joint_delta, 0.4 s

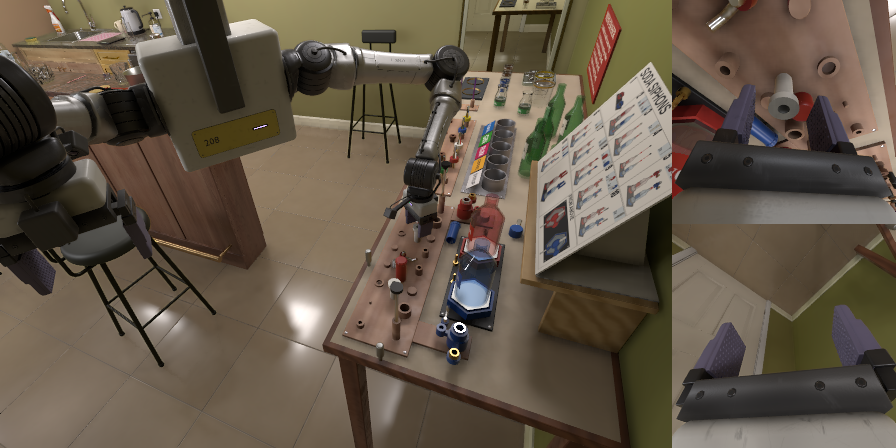R joints 120 39 -105 83 -68 97 -138, 567 -253 485, 0 0 -100, 0 100 0, 94. L joints 55 77 -94 123 61 -64 138, 326 381 61, 0 0 -100, -100 9 0, 56. Torso joints 455. Base. Camera 957 -108 751, -71 27 -65, 43 89 -10

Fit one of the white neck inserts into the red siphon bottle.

L500500500500500500500471 B500500500
